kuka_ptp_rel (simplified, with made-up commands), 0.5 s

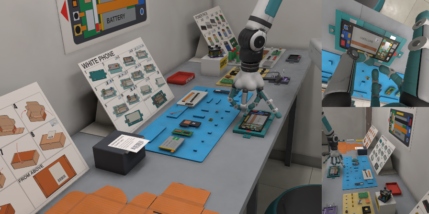R joints -30 25 127 -3 26 -5, 424 201 63, 3 -1 -100, 79 62 2, 18, tips 0 -17 133, 113 -37 129, 10 13 133, -10 13 133, -112 -36 130. Torso joints 705. Base. Camera 519 1361 576, 16 -90 -39, -99 -15 -6

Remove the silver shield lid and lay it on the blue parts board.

PTP_REL {A1 -6.13, A2 -0.26, A3 1.58, A4 -1.64, A5 -1.08, A6 -21.45}
GRIP(17.9)
